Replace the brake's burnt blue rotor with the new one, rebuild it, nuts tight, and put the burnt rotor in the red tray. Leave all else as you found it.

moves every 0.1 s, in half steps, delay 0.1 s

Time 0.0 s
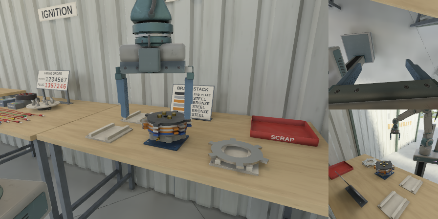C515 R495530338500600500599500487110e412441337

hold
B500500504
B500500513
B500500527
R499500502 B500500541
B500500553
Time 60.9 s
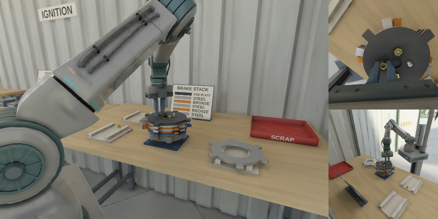C515 R493564448500600499585501553016e504479365

R500502500501378498500
R500502500500378500500
R500502500500380500500e526532498
R501502498500380500500
R501502498500386500500
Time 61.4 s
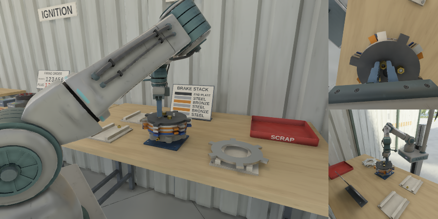C515 R493564449500600500478500598016e513489364

R501502498500428500500
R501502498500474500500
hold
hold
R501502498500502500514
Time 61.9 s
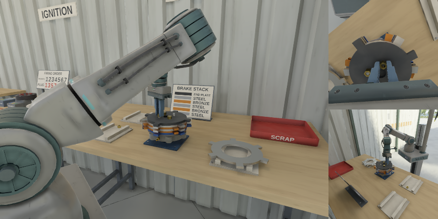C515 R493564449500600500438500579016e514491364

hold
hold
hold
R497500501500508500500
R498500499500550500500e494492501
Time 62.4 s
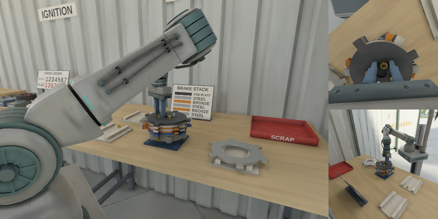C515 R493564448500600500440500580030e514491364

R500500500500594500500
R500498500500616500500
R499498502500620500500e477470502
R500498500500622500500
R501500498499622502500
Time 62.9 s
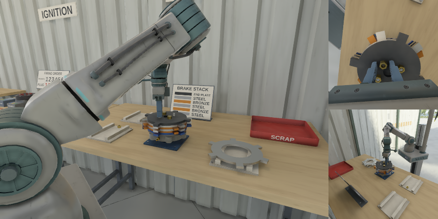C515 R493564449500600500526500597030e508484364

R498498499500620500500e474472502
R500500500500620500500
R500500500500622500500
R500498500500622500500
R500498500500620500500e471476504
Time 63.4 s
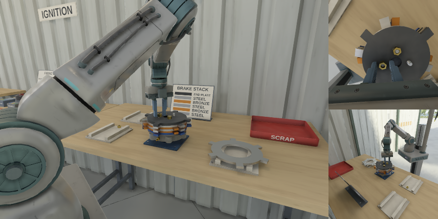C515 R493564448500600500596500529030e502478365

R500500500502620501500
R500500500502620501500
R500498500499620502500
R500500500499622502500e470484509
R500500500500622500500
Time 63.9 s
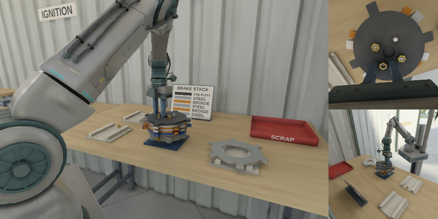C515 R493564449500600500559500419030e491470368

R500500500500620500500
R500498500500620500500
R500500500500620500500e471488507
R500498500500620500500
R500500500500620500500
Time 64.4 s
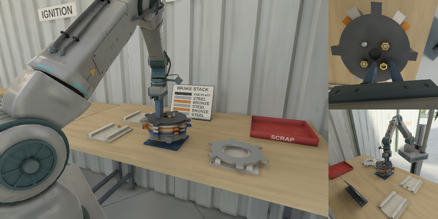C515 R493564448500600500452500412030e482467370

R500500500500618500500
R500500500500604500500
R501498498500582500470
R500500500500546500500e494498501
hold
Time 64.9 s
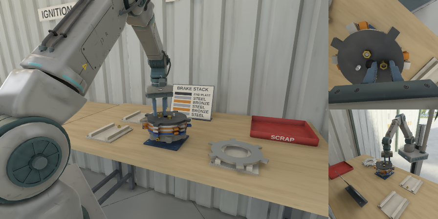C515 R493564448500600500401500484016e476465372

hold
R502500501500492500500
R500500500500450500500
R500500500500404500500
R500500500500382500500
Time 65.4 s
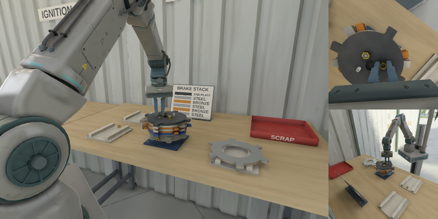C515 R493564448500600500407500463016e478465371

R502500501500378500500e537512488
R502500501500380500500
R503500499502380501500
R503500499502378501500
R502500501501378498500e538516490
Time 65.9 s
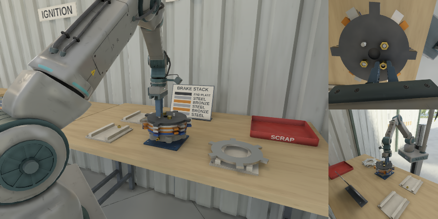C515 R493564448500600500482500402016e486468369

R502500501501380498500
R502500501500380500500
R502500501500380500500
R502500501500380500500e537524491
R502500501500378500500
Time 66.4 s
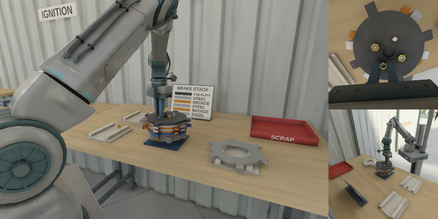C515 R493564448500600499587500451016e497474366

R502502501500378500500
R502502501500380500500e533526491
R502502501502380501500
R502502501500378500500
R502502501501382498500e531532494
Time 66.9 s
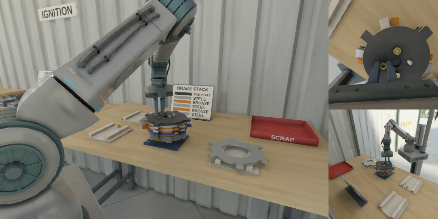C515 R493564448500600500582501557016e505480365

R502502501501398498500
R502502501500422500500
R502502501500456500500
R503502499500484500500
hold
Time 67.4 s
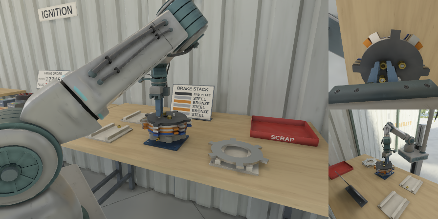C515 R493564449500600500525500597016e509485364

hold
R500502500500452500500
R501500498500404500500e521526497
R503500499500400500500
R503500499500420500500
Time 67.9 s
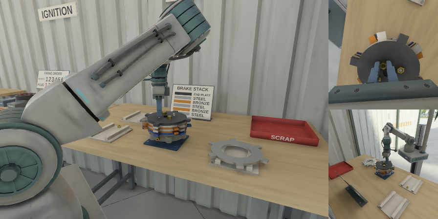C515 R493563449500600500490500600016e511488364

R501494498500454500500
R499486502500486500500
R486472507500514500500
R466466518500534500500e476484518
R429476537500566500500e455484542
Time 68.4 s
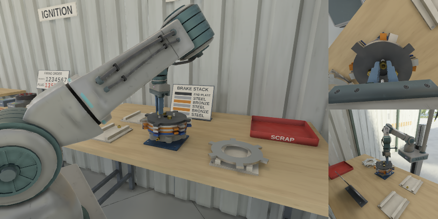C515 R491559450500600500462500592016e510488366

R403492555500596500500e432484562
R388506562500612500500e419488571
R389516561500616500500e417498570
R394528557500616500500e418508568
R398540555500614500500e418518565
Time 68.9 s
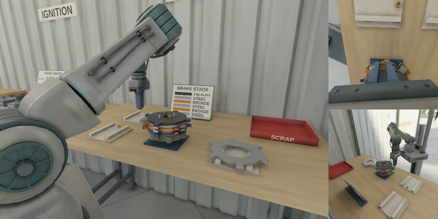C515 R468559463500600500541500591016e494486380

R401554554502614501500e417526562
R404564553502616501500e417538560
R408572551500616500500e416550557
R417578545500610500500
R443582531502586501500
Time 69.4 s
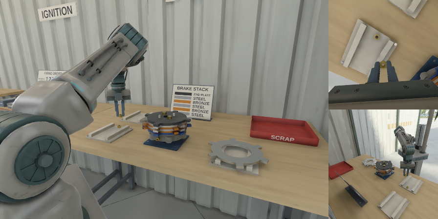C515 R439576478500600499600500498016e466498399

R470578516502558501500
R491560506502534501500
R496540502500518500500
R500518500500508500500
hold
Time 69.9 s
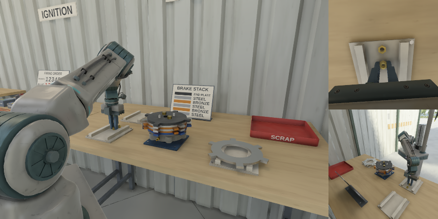C515 R433592481500600500591500459016e461505403

hold
R503504499500500500514
hold
hold
hold
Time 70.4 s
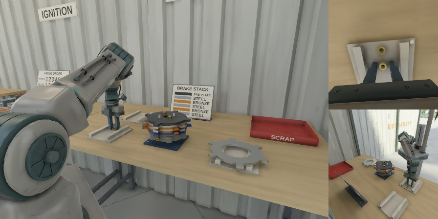C515 R433593481500600500590500457030e461505403

R500492500
R501470498500508500500
R505444496500520500500
R529420488500544500500e517450478
R557410480500568500500e531436465
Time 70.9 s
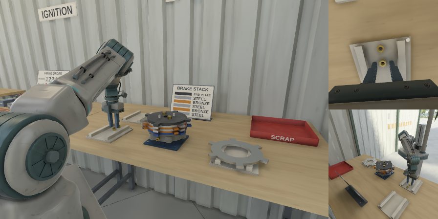C515 R433587481500600500587500451030e461501402

R581414473500584500500e537428455
R596424465499592502500e540432452
R604434464499596502500e538438451
R609442463500596500500e535444451
R611454461500594500500e533452455
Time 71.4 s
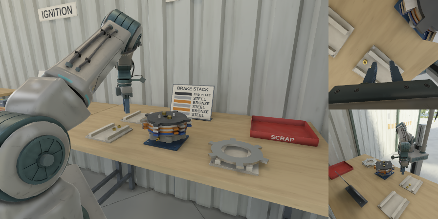C515 R458564473500600500520500402030e473480388

R615466462499592502500e532464459
R619482459497590501500e532474463
R619494459498588499500e531482468
R607508463500580500500
R591520469500570500500
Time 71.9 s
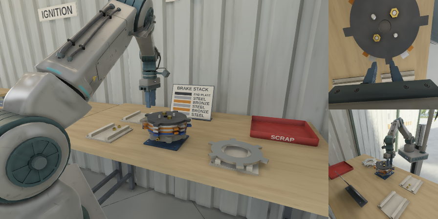C515 R489558463500600500440500420030e482474378

R553534482500548500500
R519538493500526500500
R501526498498510499500
hold
hold
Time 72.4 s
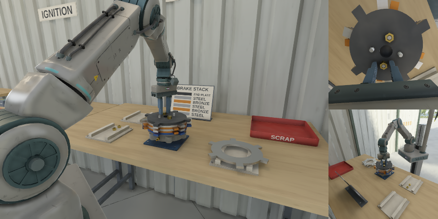C515 R499565459500600499418499443030e483475379

hold
hold
R500500500500500500470
hold
hold
hold
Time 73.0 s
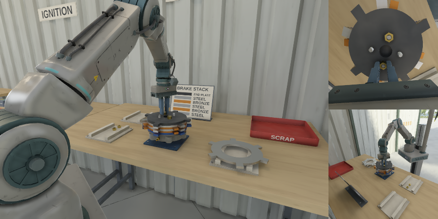C515 R498565459500600499418499442016e483475379

R500500500500492500500
R500500500501450498500
R500500500501404498500
R500500500500384500500e534514489
R500500500500380500500
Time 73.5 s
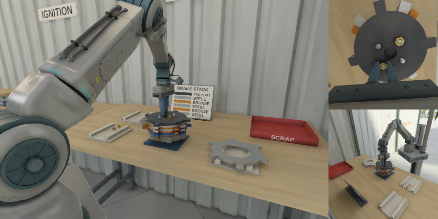C515 R498565459500600500463500407016e487477377

R500500500500380500500
R500500500500380500500
R500500500500378500500e532518492
R500500500500378500500
R500500500500380500500
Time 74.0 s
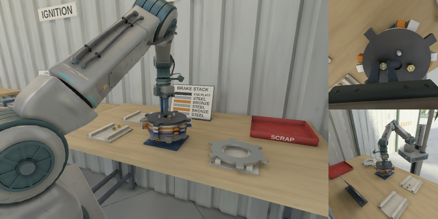C515 R498565459500600500568500427016e495481375

R500500500500380500500
R500500500500378500500e529526496
R500500500500378500500
R500500500500380500500
R500500500500380500500
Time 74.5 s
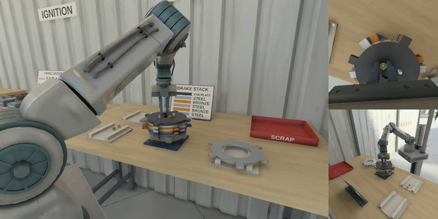C515 R498565459500600500595500530016e502486374

R500500500500380500500e524526497
R500500500500378500500
R500500500500378500500
R500500500500380500500e520526499
R500502500500380500500
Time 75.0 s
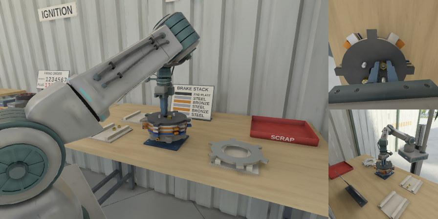C515 R498565459500600500525500597016e506491373

R500502500500378500500
R500502500500378500500e516526498
R500502500500380500500
R500502500500380500500
R500502500500384500500e513524494
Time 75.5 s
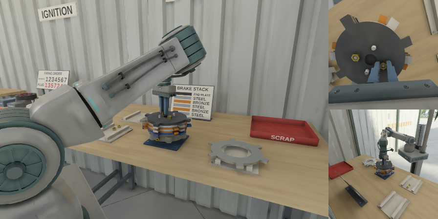C515 R498565460500600499417500556016e511499373

R500502500500408500500
R500502500500438500500
R500502500502468501500
hold
R501502498500498500500
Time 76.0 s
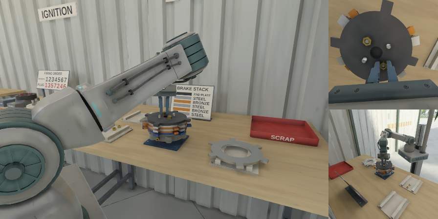C515 R498565460500600500400500509016e512502373

hold
hold
R500502500500552500514
R500502500500602500500e493486500
R500502500500620500500
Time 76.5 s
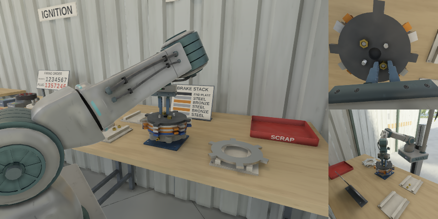C515 R498565459500600500406500533030e512501373

R500500500500620500500
R500496500500622500500e487478501
R500498500499622502500
R500500500499620502500
R500500500500620500500e484476502
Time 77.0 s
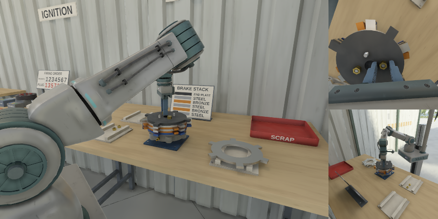C515 R498565460499600500500500600030e508494373

R500498500500622500500
R501500498500622500500
R500498500500620500500e482478502
R498498499500620500500
R500500500499620502500
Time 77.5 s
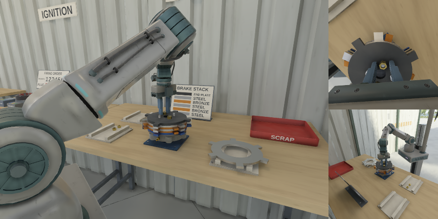C515 R498565459500600500590500543030e503487373

R500500500499622502500e478480504
R500498500500622500500
R500498500500620500500
R500498500500620500500e477482506
R500500500500620500500
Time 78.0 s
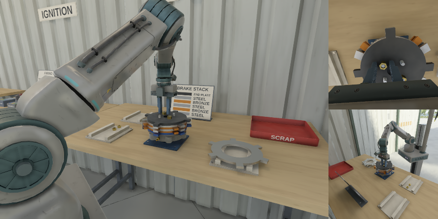C515 R498565460500600500578500437030e496482375

R501502498500620500500
R498498499500622500500
R500498500500622500500e476488508
R502498501502618501500
R501502498502602501500
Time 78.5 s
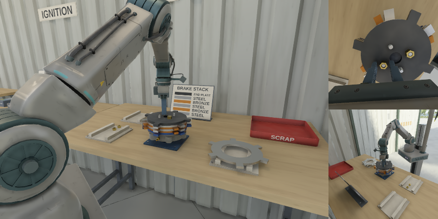C515 R499565459500600500478500403030e489477377

R498500499500580500470
R500498500500546500500
R500500500500516500500
R502500501500502500500
R502500501500492500500
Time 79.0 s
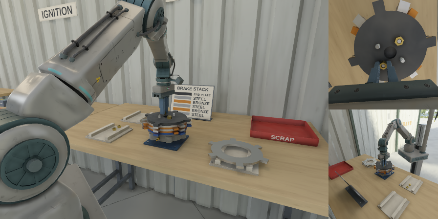C515 R498565459500600500443500418016e486476377

R502500501500450500500
R502500501500404500500e527512492
R502500501500382500500
R502500501500378500500
R502500501503378499500e531516490
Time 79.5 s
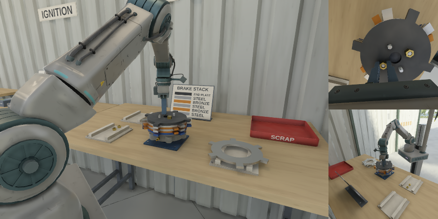C515 R498565459500600499519499402016e491479376

R502500501502378501500
R502500501500376500500
R502500501501376498500e530520491
R502500501503378499500
R502500501502378501500
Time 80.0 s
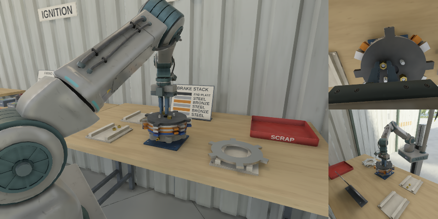C515 R498565459500600500597500475016e499484374

R502500501500378500500
R502500501500378500500e527526496
R502500501500378500500
R500502500500378500500
R500502500500380500500e521526495
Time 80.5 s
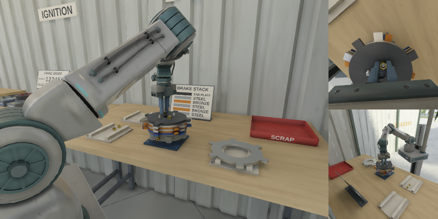C515 R498565459500600499564500577016e505489373

R500502500500380500500
R500502500500378500500
R500502500502378501500e521528497
R500502500502378501500
R501502498500380500500
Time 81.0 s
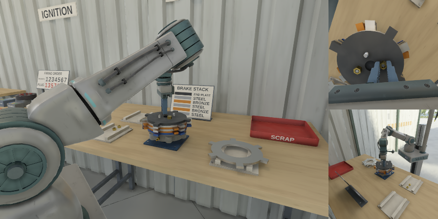C515 R498564460500600500469500595016e509495373

R501502498500380500500e516526498
R501502498500386500500
R501502498500428500500
R501502498500474500500
hold
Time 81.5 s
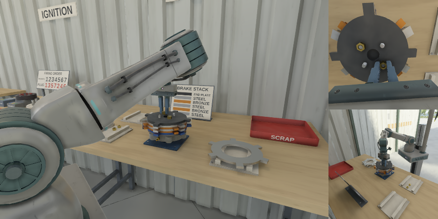C515 R498564460500600500407500536016e512500373

hold
R501502498500550500514
R501502498500600500500e493486500
R500502500500622500500
R499498502500622500500
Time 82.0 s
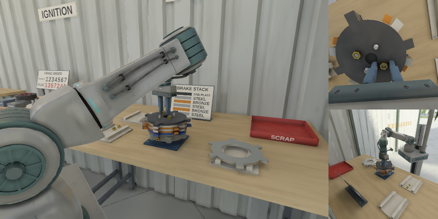C515 R498565459500600500442500582030e510497373

R500498500500622500500e487478501
R500498500500622500500
R500500500500620500500
R498498499500620500500e483476500
R498500499500620500500
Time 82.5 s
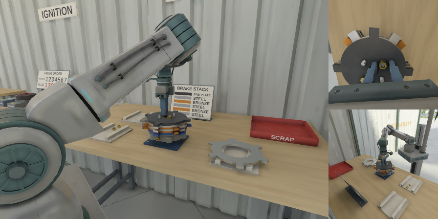C515 R498565459500600500549500587030e506491373

R501500498500622500500
R500498500500622500500e481478504
R499498502500620500500
R502500501502620501500
R500500500502622501500
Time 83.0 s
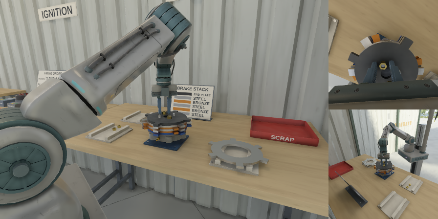C515 R498565460500600500600500494030e500485374

R498498499499622502500e478482504
R500498500499620502500
R500500500500620500500
R500500500500620500500
R500498500500620500500e477486506
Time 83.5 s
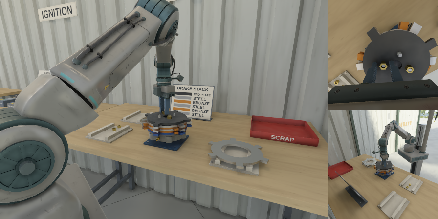C515 R498565459500600500537500407030e493479376

R501500498500622500500
R500500500500622500500
R500500500500618500500
R500498500502602501500
R500498500502580501470e486494503
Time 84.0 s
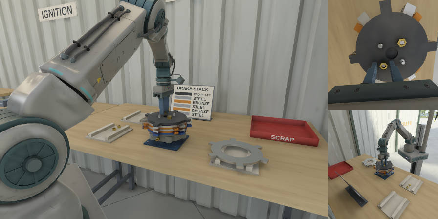C515 R499564460500600500436500423030e485476378

R498500499500546500500
hold
R503500499500502500500
R503500499500492500500
R503500499500450500500
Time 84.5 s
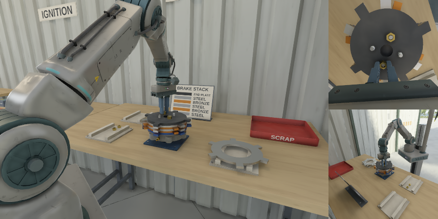C515 R498564459500600500423500436016e485475378

R502500501500404500500
R502500501501384498500
R502500501501378498500e533514491
R502500501500378500500
R502502501500378500500
